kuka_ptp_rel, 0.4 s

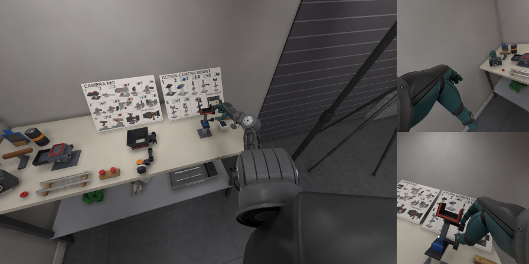R joints -14 1 95 113 67 -53 -26, 117 -756 1016, 60 -37 -71, 28 -74 61, 17, tips 15 24 124, 15 69 125, 6 43 74, -10 40 66. L joints 79 24 -47 93 47 -94 48, 631 82 1276, 13 -15 -98, -99 5 -14, 96, tips 15 12 123, 21 -106 124, 4 -106 125, -13 -107 122. Torso joints 405. Base. Head -86 46. Camera 165 -80 1570, 5 -69 -72, -100 -7 0

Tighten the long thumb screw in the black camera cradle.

R: PTP_REL {A1 1.41, A2 4.23, A3 -1.07, A4 -5.98, A5 -0.81, A6 1.00, A7 -1.95}
R: GRIP(16.4)
R: SET_index({index_x 0.5, index_y -1.5, index_z 0.1})
L: PTP_REL {A1 -0.09, A2 0.21, A3 0.05, A4 0.24, A5 0.08, A6 -0.10, A7 -0.03}
